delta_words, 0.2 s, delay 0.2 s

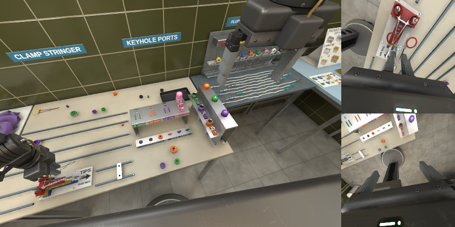R 164 170 229, 0 100 0, 99 0 14, 110. L -472 578 154, 1 100 0, -50 0 87, 18. Base. Camera 693, 0 79 61, 100 0 0

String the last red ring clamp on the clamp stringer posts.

R right 1 L left 38 down 1 near 34 cw 14 close 3 B500500500
